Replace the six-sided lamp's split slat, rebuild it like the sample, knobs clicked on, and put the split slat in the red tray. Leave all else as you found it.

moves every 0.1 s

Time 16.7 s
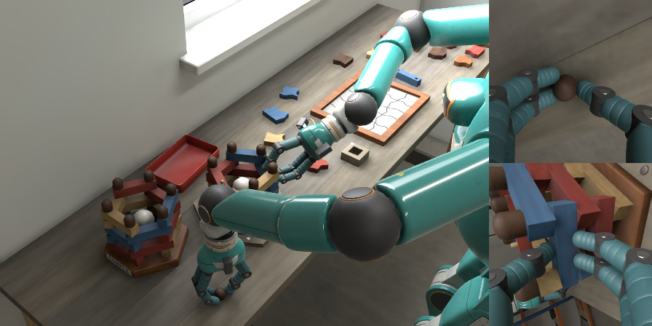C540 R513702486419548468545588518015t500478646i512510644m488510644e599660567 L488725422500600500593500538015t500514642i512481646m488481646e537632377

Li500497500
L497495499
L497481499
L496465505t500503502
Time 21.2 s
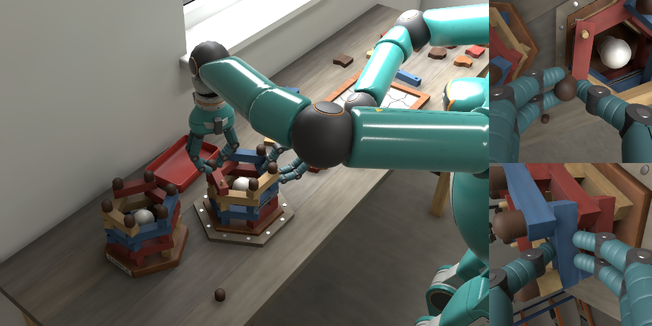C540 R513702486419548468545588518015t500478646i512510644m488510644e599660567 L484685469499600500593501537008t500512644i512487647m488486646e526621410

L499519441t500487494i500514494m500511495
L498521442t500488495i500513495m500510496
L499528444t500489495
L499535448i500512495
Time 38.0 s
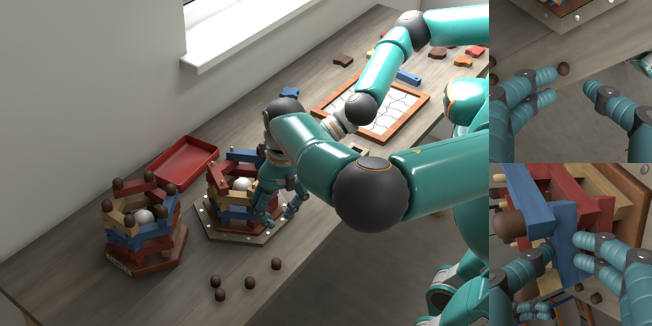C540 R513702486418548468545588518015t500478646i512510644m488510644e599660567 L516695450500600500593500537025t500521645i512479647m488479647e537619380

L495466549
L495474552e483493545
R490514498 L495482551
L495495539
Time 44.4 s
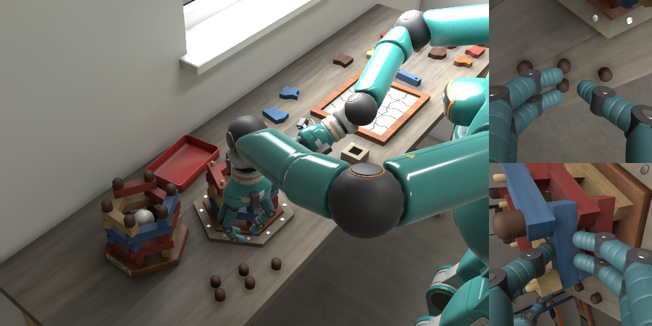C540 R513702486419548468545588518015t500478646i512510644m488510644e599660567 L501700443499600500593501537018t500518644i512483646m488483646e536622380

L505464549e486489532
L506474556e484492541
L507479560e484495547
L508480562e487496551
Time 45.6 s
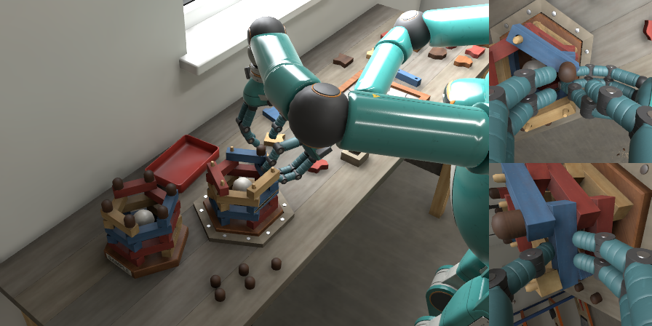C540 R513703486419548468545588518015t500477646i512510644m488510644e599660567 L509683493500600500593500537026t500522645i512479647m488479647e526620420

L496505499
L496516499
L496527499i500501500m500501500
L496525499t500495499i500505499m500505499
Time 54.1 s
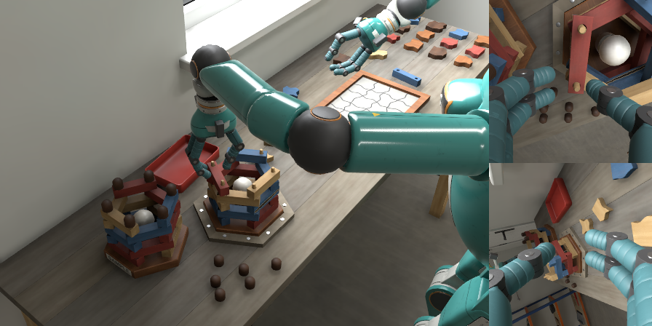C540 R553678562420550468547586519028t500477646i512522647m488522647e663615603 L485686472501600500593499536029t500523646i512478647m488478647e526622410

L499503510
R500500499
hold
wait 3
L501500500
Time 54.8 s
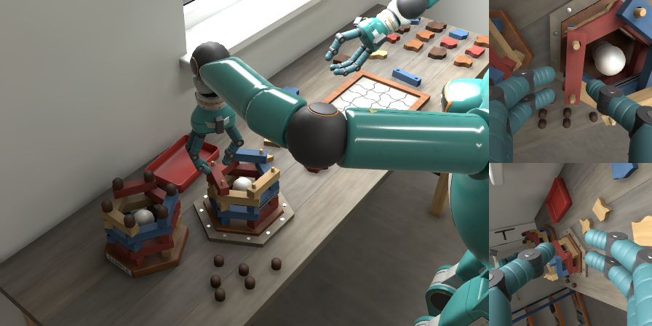C540 R553678562420550468547586519028t500477646i512522647m488522647e663615603 L484686475500600500593500536029t500523646i512478647m488478647e526622412

L503499501
L503499501
hold
hold
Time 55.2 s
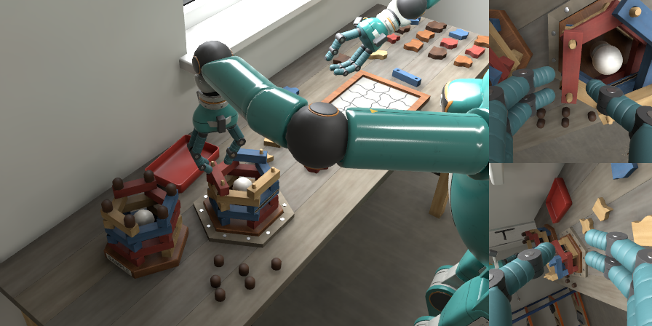C540 R553678562420550468547586519028t500477646i512522647m488522647e663615603 L485686475500600500593500536029t500523646i512478647m488478647e526622412

L500506501
L501513501
L501520501499500500500
L500522500t500498500i500501500m500501500
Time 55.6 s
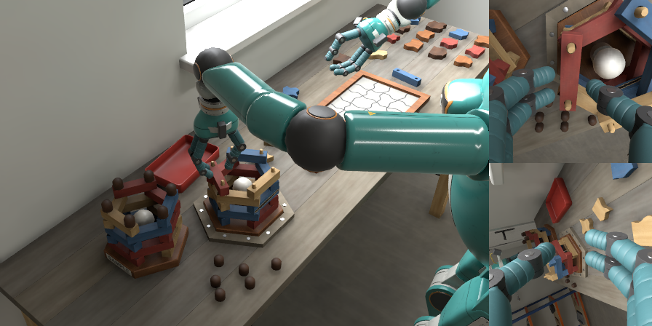C540 R553678562420550468547586519028t500477646i512522647m488522647e663615603 L485691476500600500593500536029t500523646i512478647m488478647e526624413

L500518500t500494498i500504499m500504499
L500512500t500496500i500504500m500504500
L500506500t500495500i500505500m500505500
Li500505500m500504500
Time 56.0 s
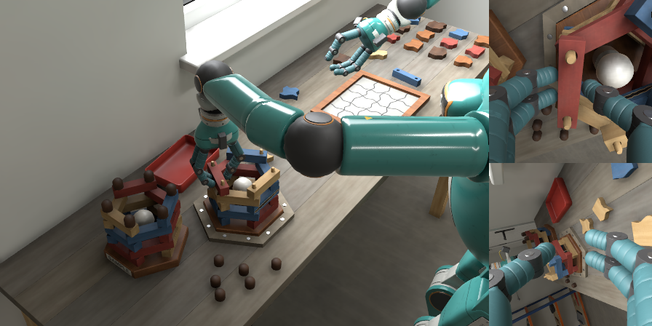C540 R553678562420550468547586519028t500477646i512522647m488522647e663615603 L485696476500600500593500536021t500519646i512481647m488481647e525627413

Lt500493498i500505499m500505499
Lt500484493i500512495m500512495
Lt500481491i500515494m500515494
L500499500t500484493i500514495m500513495
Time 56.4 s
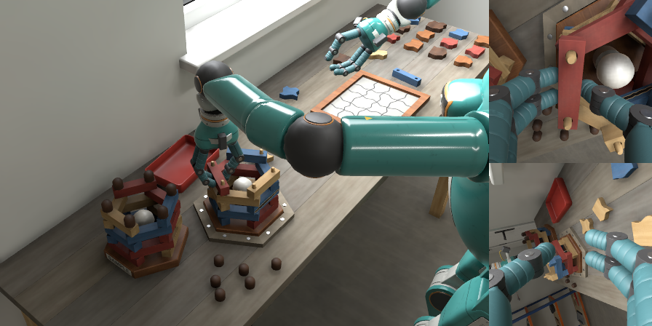C540 R553678562420550468547586519028t500477646i512522647m488522647e663615603 L485696476500600500593500536015t500515645i512484646m488484646e525627413

L500492500t500483493i500514495m500514495
L500485500t500482492i500515494
L500477501
L502474501
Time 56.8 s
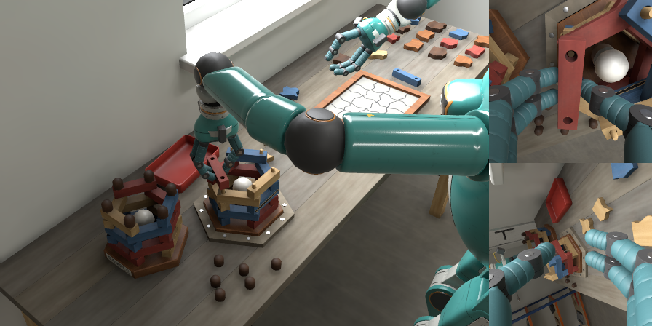C540 R553678562420550468547586519028t500477646i512522647m488522647e663615603 L485691476500600500593500536015t500515645i512484646m488484646e525625413

L512476505500499500500
L525481510500497500500t500483493i500514495
L541491517500496500500
L554500522500495500500
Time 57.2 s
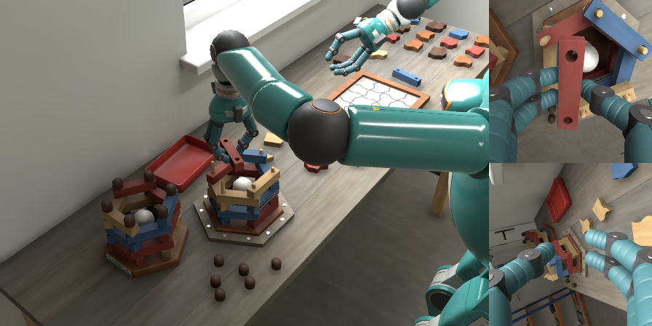C540 R553678562420550468547586519028t500477646i512522647m488522647e663615603 L496683480500600500592500539015t500515645i512484646m488484646e526620411

L560507525500494500500
L561510526501494500500t500484493m500513495e500497512
L561513525501494499500
L560515524500494499500
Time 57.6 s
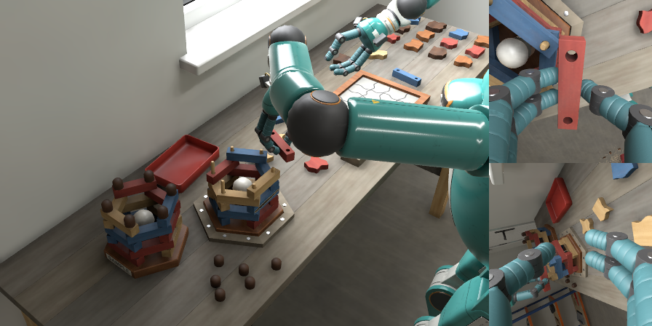C540 R553678562420550468547587519028t500477646i512522647m488522647e663615603 L522686491499600500588501547015t500515645i512484646m488484646e526619416

L559520524500494499500t500485494i500513496m500512496
L558522524500495500500
L555528523500495499500i500513495
L552534521501495499500t500486494i500512495
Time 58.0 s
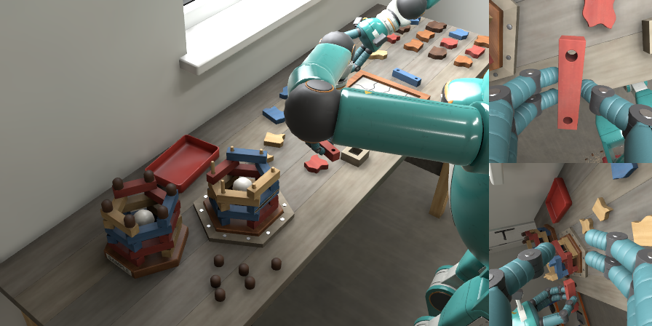C540 R553678562420550468547586519028t500477646i512522647m488522647e663615603 L547696501500600499584501554015t500515645i512484647m488484646e526624431

L544543517501496500500t500487494m500511496
L534550513500497500500t500487495i500511496e507529530
L519550507e506529520
L507543503e504526509
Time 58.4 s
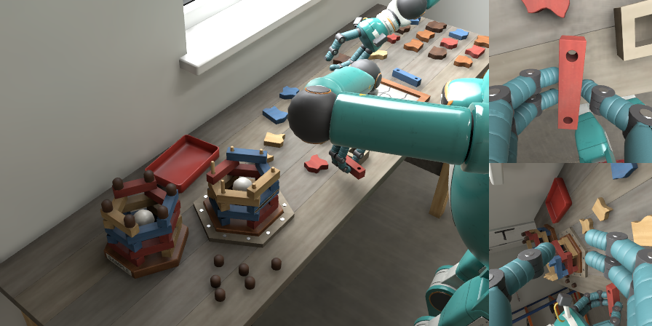C540 R553678562420550468547586519028t500477646i512522647m488522647e663615603 L562717507500600499582501558015t500516645i512484646m488484646e529636443

L500529501501499500500e502518502
L499514500
L500505499
L500502499
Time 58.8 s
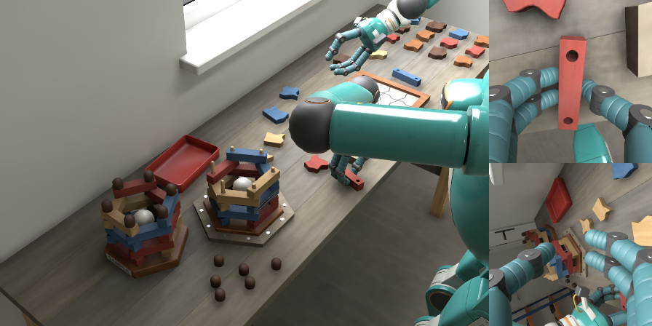C540 R553678562420550468547586519028t500477646i512522647m488522647e663615603 L562724507500600500581500558015t500516645i512484646m488484646e529641444

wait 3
L500501499t500490496i500508497m500507498
Lt500497499i500503499m500503499
Lt500501500i500499500m500499500
Lt500502500i500498500m500498500
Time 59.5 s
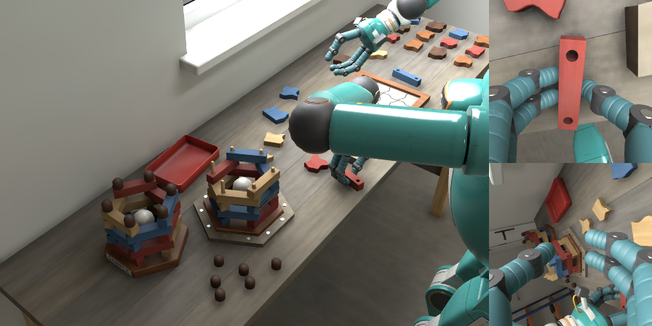C540 R553678562420550468547586519028t500477646i512522647m488522647e663615603 L562724507500600500581500558018t500517645i512483647m488482646e529641444

Lt500503500i500497500m500497500
L499500500t500504500i500496500m500496500
Lt500506500i500496500m500496500
Lt500507500
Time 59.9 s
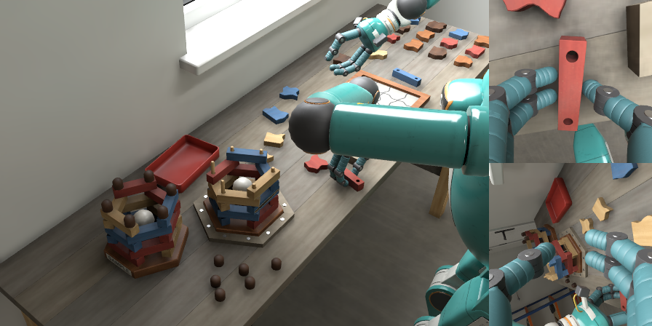C540 R553678562420550468547586519028t500477646i512522647m488522647e663615603 L562724507500600500581500558024t500520645i512479646m488479646e529641444

hold
Lt500502500
L500497500t500499500
L500485500
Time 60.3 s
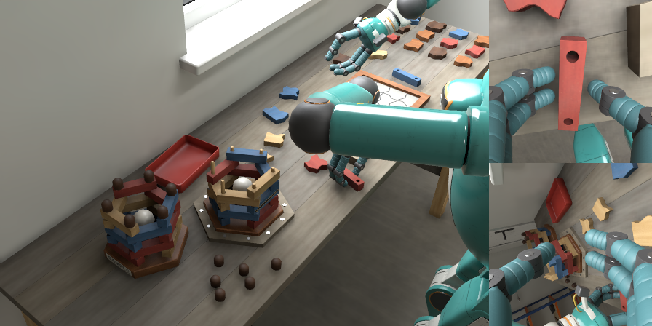C540 R553678562420550468547586519028t500477646i512522647m488522647e663615603 L562724507500600500581500558030t500525645i512478647m488478646e529641444

L498471500
L487462498500495500500
L473459495500490500500
L459460492500484500500
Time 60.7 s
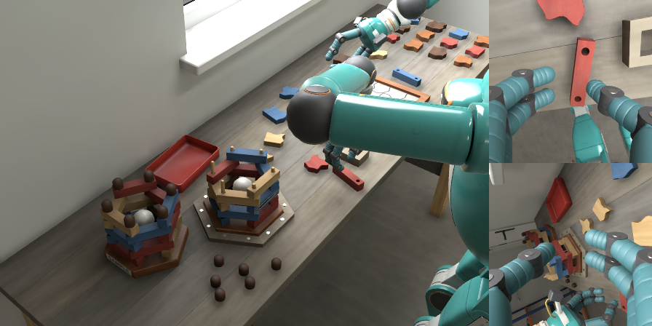C540 R553678562420550468547586519028t500477646i512522647m488522647e663615603 L556709506500600500577500564029t500524645i512478647m488477646e527632439

L448463489500480500500
L442466488500479500500
L441468488500478500500
L441470489500478500500
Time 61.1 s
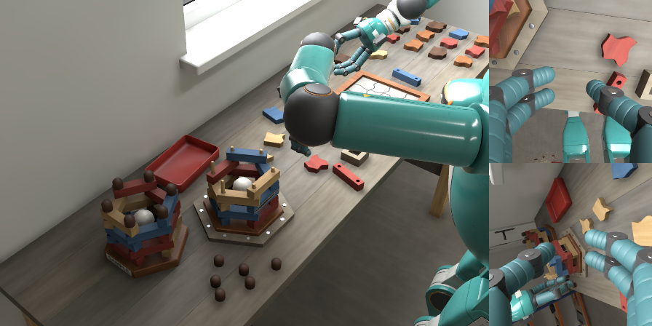C540 R553678562420550468547586519028t500477646i512522647m488522647e663615603 L532694501500600500553500585029t500524645i512478647m488477646e526624427

L440472489500478500500
L440476488499478500500
L444482488499479500500e501491499
L460496492500485501500
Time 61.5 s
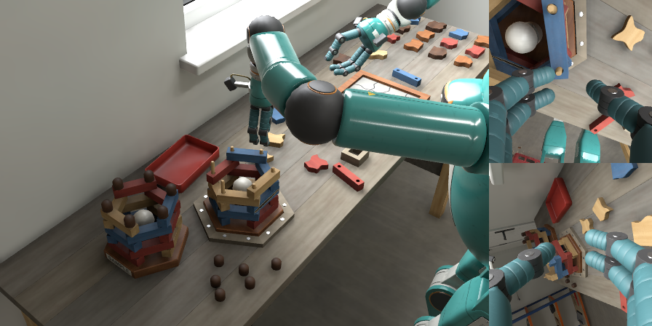C540 R553678562420550468547586519028t500477646i512522647m488522647e663615603 L507683496501600500523500597029t500524645i512478647m488477646e526619424

L477507495500491501500
L491509498
hold
hold
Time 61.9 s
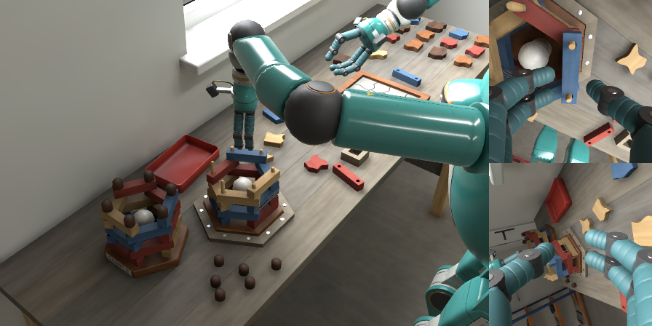C540 R553678562420550468547586519028t500477646i512522647m488522647e663615603 L501685495500600500516500599029t500524645i512478647m488477646e526621424

hold
L500500500
hold
L500499500
hold
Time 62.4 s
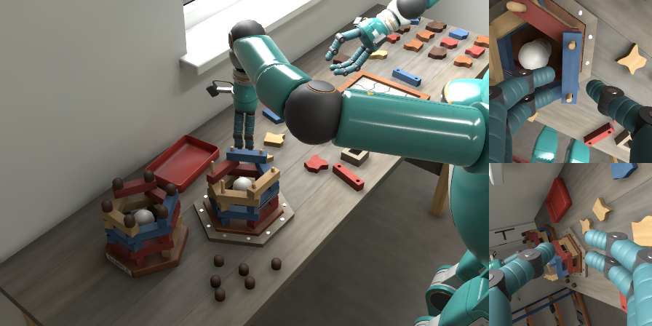C540 R553678562420550468547586519028t500477646i512522647m488522647e663615603 L501685495500600500516500599029t500524645i512478647m488477646e526621424

hold
hold
L500507500
L500514500
L500521500
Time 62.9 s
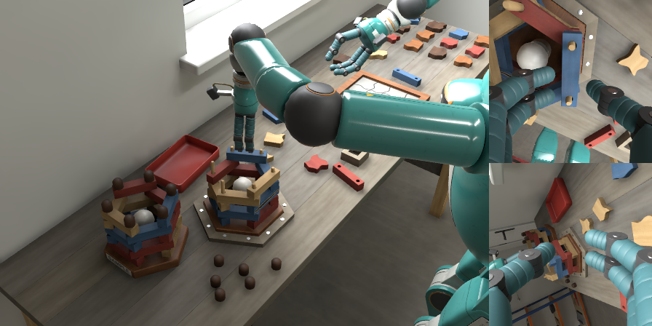C540 R553678562420550468547586519028t500477646i512522647m488522647e663615603 L501688495500600500516500599029t500524645i512478647m488477646e526622424

L499524500t500497500i500502500m500503500
L500520499t500493499i500506499m500505499
L500512500t500498500i500503500m500502500
L500505500t500497500i500504500m500504500
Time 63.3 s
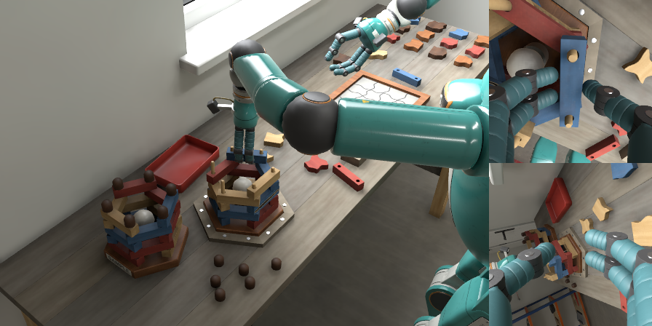C540 R553678562420550468547586519028t500477646i512522647m488522647e663615603 L501696494500600500516500599021t500519645i512481646m488481646e525626425

Lt500497501i500504501m500503501
Lm500504501
L500500500t500493498i500506498m500506499
Lt500480490i500517492m500516493
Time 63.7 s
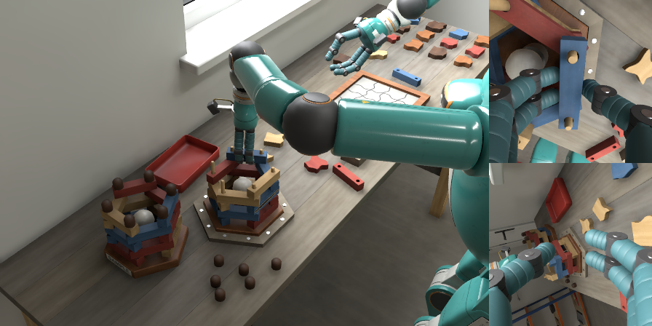C540 R553678562420550468547586519028t500477646i512522647m488522647e663615603 L501696494500600500516500599017t500518646i512484647m488483647e525626425

L500499500t500474486i500521490m500520491
L500493500t500480490i500516493m500515493
L500485500t500480491i500517494m500516494
L500477500t500481492i500516494m500515494
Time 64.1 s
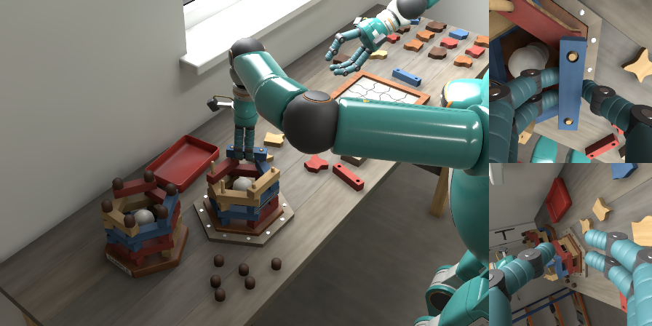C540 R553678562420550468547586519028t500477646i512522647m488522647e663615603 L500693494500600500516500599014t500516644i512485646m488485646e525625424

L500473499
L496474490500503500500t500482492m500514494
L491479477500507500500t500483493i500515495m500514495
L486489460500512499500t500484493i500514495m500513495
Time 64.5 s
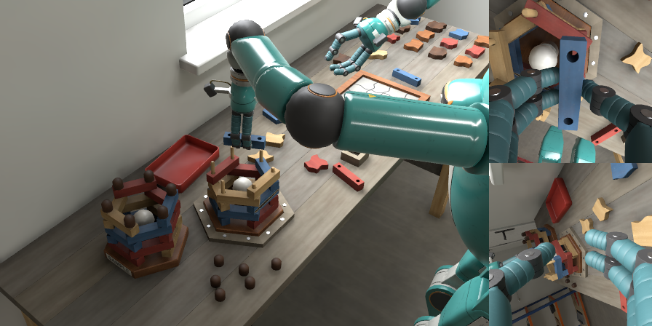C540 R553678562420550468547586519028t500477646i512522647m488522647e663615603 L499683490500600500521500598014t500516645i512485646m488484646e526620420

L481499448500516499500
L479508441499518500500t500485494i500513495m500512496
L479512441499519500500t500486494i500512495m500511496
L479514442500519500500
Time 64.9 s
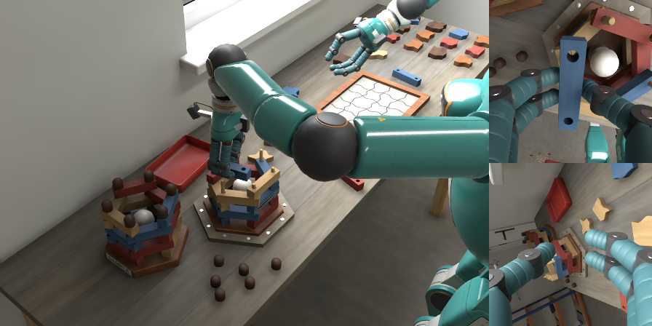C540 R553678562420550468547586519028t500477646i512522647m488522647e663615603 L490685466500600500545500589015t500516645i512485647m488484646e528620401

L479516442500518500500t500487495e510502465
L479520443499518500500i500511496m500510496
L480524444499518500500
L481530447499517499500
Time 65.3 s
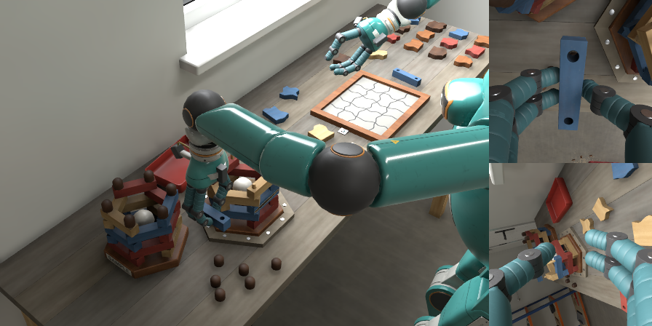C540 R553678562420550468547586519028t500477646i512522647m488522647e663615603 L482694441500600500567500574015t500516645i512485646m488484646e532623387

L482534451500516500500
L486543460500513500500
L489550469500510500500
L494549483500506500500
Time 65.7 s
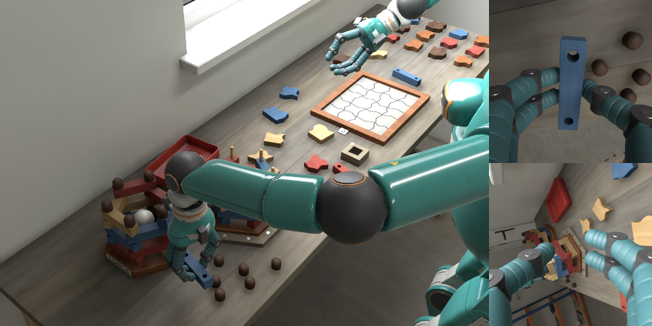C540 R553678562420550468547586519028t500477646i512522647m488522647e663615603 L475712423501600500580499560015t500516645i512485646m488484646e534631383

L498541494
L500526500
L500513501
L500505500
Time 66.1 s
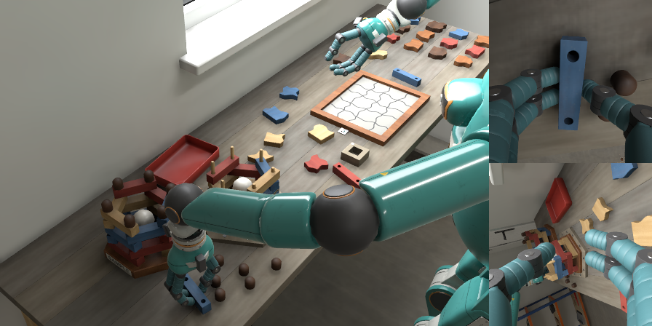C540 R553678562420550468547586519028t500477646i512522647m488522647e663615603 L475724422500600500581500558015t500516645i512485646m488484646e533637384

L500502500
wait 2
Lt500490496i500508497m500507497
Lt500497499i500503499m500503499
Lt500501500i500499500m500499500
Lt500502500i500498500m500498500
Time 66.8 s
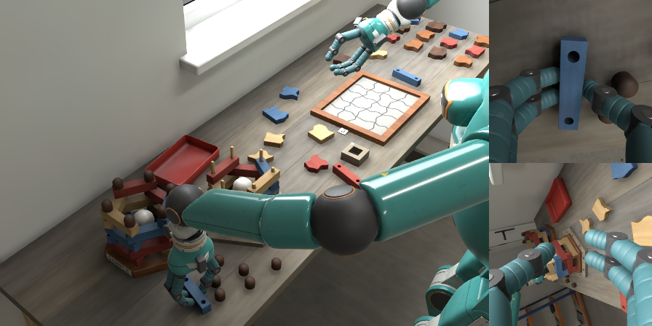C540 R553678562420550468547586519028t500477646i512522647m488522647e663615603 L475724422500600500581500559018t500518645i512483647m488483646e533637385

Lt500503500i500497500m500497500
Lt500504500i500496500m500496500
Lt500505500i500494500m500496500
Li500496500
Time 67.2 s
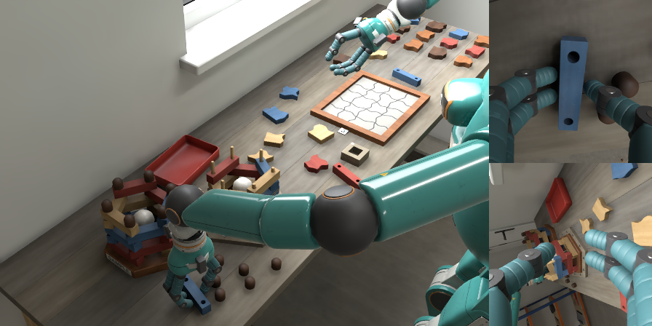C540 R553678562420550468547586519028t500477646i512522647m488522647e663615603 L475725422500600500581500559027t500523645i512479647m488479646e533637385

Lm500498500
hold
L500497500
L500485500
L501471502500502500500
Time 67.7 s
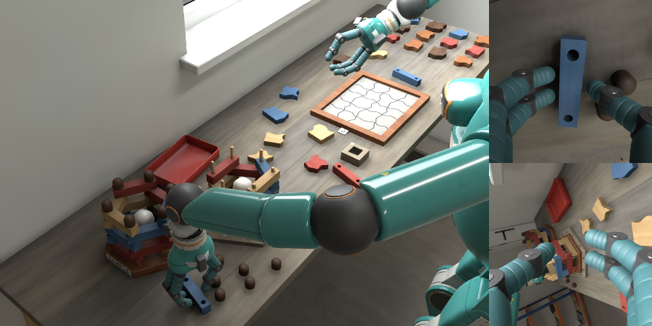C540 R553678562420550468547586519028t500477646i512522647m488522647e663615603 L475722422500600500581500559029t500524645i512478647m488478646e533636384

L506459510500507500500e503476494
L514455519500514500500
L522457531500523500500
L528463540500530499500
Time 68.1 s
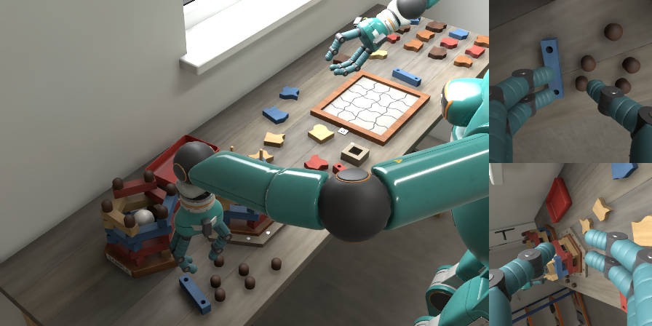C540 R553678562420550468547586519028t500477646i512522647m488522647e663615603 L480704430500600500592500540029t500524645i512478647m488478646e535626381

L531468545500534499500
L533473547500535499500
L534476549500536500500
L534478550500537500500e491492523
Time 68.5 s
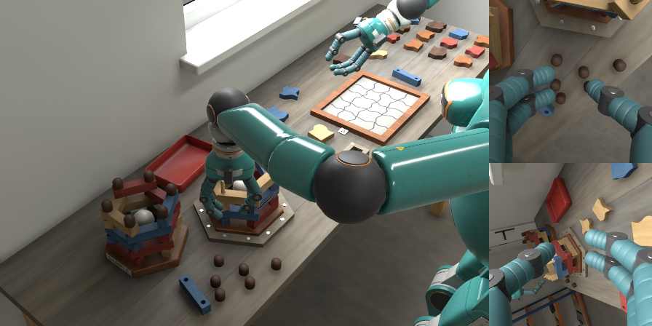C540 R553678562420550468547586519028t500477646i512522647m488522647e663615603 L494691450499600500599501489029t500524645i512478647m488478646e533622386

L534481549500536499500e491492526
L532485546499534499500
L525492536500527499500
L516500524500517499500
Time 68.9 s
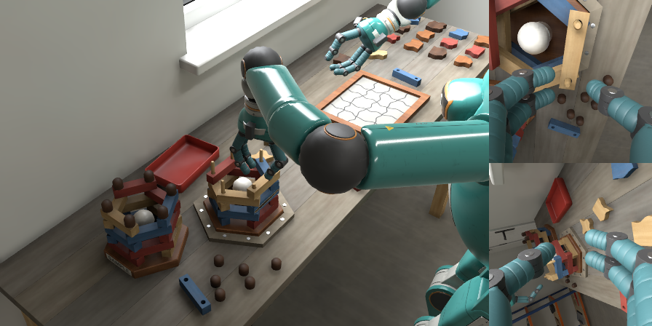C540 R553678562420550468547586519028t500477646i512522647m488522647e663615603 L507685469500600500582500443029t500524645i512478647m488478646e529620397

L508502511500508500500
hold
hold
hold
